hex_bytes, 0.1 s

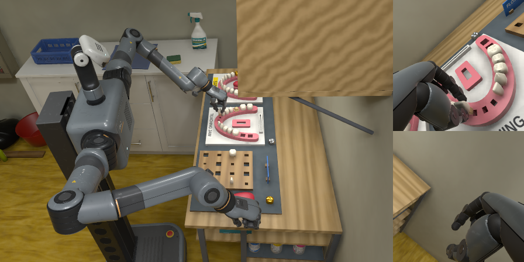R 59 940 581, 0 100 -1, 100 0 1, 13, tips 17 26 123, 25 66 125, 6 44 75, -13 40 67. L 8 1174 1388, 1 100 0, -98 1 18, 2, tips 16 -33 123, 24 -58 125, 6 -45 63, -13 -42 57. Camera 1270, -7 69 72, 100 9 0

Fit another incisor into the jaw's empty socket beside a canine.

800800800800800800DD38008008008008008008008008008008008008007FE8047FD80A809FFF800800800800800800800800800800800800
